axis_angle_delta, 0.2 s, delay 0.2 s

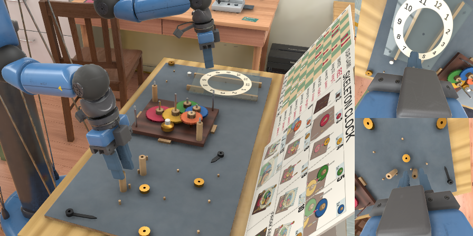R 486 -353 77, 26 -4 -97, -17 -98 0, 28. L 546 216 90, 18 0 -98, 33 -94 6, 0. Base. Camera 822 -965 685, -26 79 -56, 95 31 0

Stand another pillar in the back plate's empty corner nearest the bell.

right position: 0.0 0.0 -2.3; rotation: -0.30 -0.95 0.09 0.1
left position: 0.0 0.0 0.0
base: 0.0 0.0 0.0
